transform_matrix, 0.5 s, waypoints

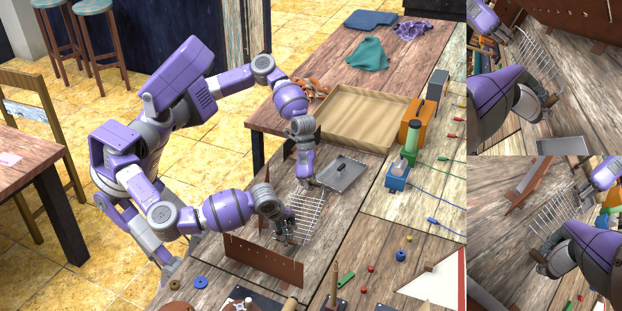R 632 -89 61, 35 -19 -92, -14 96 -25, 10, tips 15 33 124, 23 58 125, 6 59 125, -10 42 56. L 592 198 61, 28 28 -92, -14 96 25, 9, tips 15 -33 124, 24 -57 126, 7 -59 126, -10 -43 56. Base. Camera 1078 -996 1153, -45 66 -60, 85 51 -8
right matrix: -0.927 -0.140 0.348 0.632 -0.216 0.957 -0.192 -0.089 -0.307 -0.253 -0.918 0.061; gripper: 0.010; thumb: 0.015 0.033 0.124; index: 0.023 0.058 0.125; middle: 0.006 0.059 0.125; ring: -0.010 0.042 0.056
left matrix: -0.951 -0.140 0.277 0.592 -0.060 0.959 0.276 0.198 -0.305 0.246 -0.920 0.061; gripper: 0.009; thumb: 0.015 -0.033 0.124; index: 0.024 -0.057 0.126; middle: 0.007 -0.059 0.126; ring: -0.010 -0.043 0.056
base: 0.000 0.000 0.000

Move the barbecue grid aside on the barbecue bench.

right matrix: -0.927 -0.139 0.349 0.633 -0.216 0.957 -0.192 -0.089 -0.307 -0.253 -0.917 0.080; gripper: 0.000; thumb: 0.016 0.048 0.120; index: 0.022 0.050 0.122; middle: 0.006 0.051 0.122; ring: -0.010 0.041 0.057
left matrix: -0.951 -0.140 0.277 0.591 -0.061 0.959 0.276 0.197 -0.304 0.246 -0.920 0.079; gripper: 0.000; thumb: 0.016 -0.049 0.119; index: 0.022 -0.050 0.123; middle: 0.005 -0.051 0.122; ring: -0.011 -0.042 0.056
